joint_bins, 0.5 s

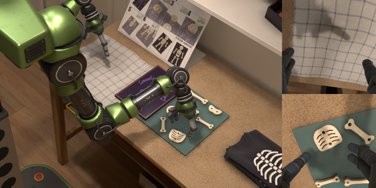R joints 15 12 97 -41 -100 -107, 510 -409 865, 1 0 -100, 15 99 0, 72, tips 0 -45 146, 12 44 147, -12 44 147. L joints -1 15 103 42 -107 113, 540 139 913, -1 0 -100, 9 -100 0, 126, tips 0 75 145, 12 -74 147, -12 -74 147. Torso joints 627. Base. Camera -475 -984 2248, 53 43 -73, 69 -72 7

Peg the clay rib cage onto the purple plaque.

129 124 131 126 122 136 148 128 128 128 128 128 128 128 128 128 128 128 128 128 128 128 255 128 128 128 128 128 128 128 128 128 128 128 128 128
